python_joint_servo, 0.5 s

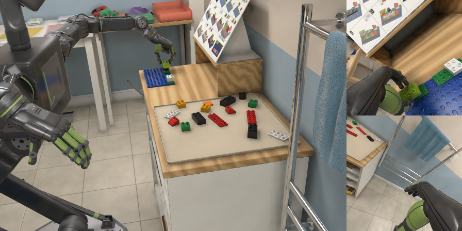R joints 117 115 -69 129 -79 97 -164, 240 -439 243, 0 0 -100, 100 0 0, 96, tips 15 -12 123, 21 106 124, 4 106 125, -13 107 122, -28 104 102. L joints 63 92 -70 71 101 -48 -14, 420 662 59, 0 0 -100, -99 -17 0, 32, tips 16 -22 124, 24 -69 126, 5 -69 125, -10 -43 56, -22 -42 51. Torso joints 303. Base. Camera 521 -1093 679, -4 88 -47, 100 1 -6
right.servo_j([2.048, 2.003, -1.199, 2.253, -1.377, 1.697, -2.867])
right.gripper.move(0.096)
right.move_thumb(0.015, -0.012, 0.123)
right.move_index(0.021, 0.106, 0.124)
right.move_middle(0.004, 0.106, 0.125)
right.move_ring(-0.013, 0.107, 0.122)
right.move_little(-0.028, 0.104, 0.102)
left.servo_j([1.102, 1.604, -1.215, 1.246, 1.766, -0.840, -0.251])
left.gripper.move(0.032)
left.move_thumb(0.016, -0.022, 0.124)
left.move_index(0.024, -0.069, 0.126)
left.move_middle(0.005, -0.069, 0.125)
left.move_ring(-0.010, -0.043, 0.056)
left.move_little(-0.022, -0.042, 0.051)
torso.move(0.303)
base.move(0.000, 0.000, 0.000)

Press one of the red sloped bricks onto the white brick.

left.servo_j([1.135, 1.609, -1.163, 1.251, 1.730, -0.920, -0.234])
left.gripper.move(0.046)
left.move_thumb(0.015, -0.015, 0.124)
left.move_index(0.024, -0.077, 0.126)
left.move_middle(0.006, -0.077, 0.125)
left.move_ring(-0.010, -0.040, 0.063)
left.move_little(-0.021, -0.039, 0.058)
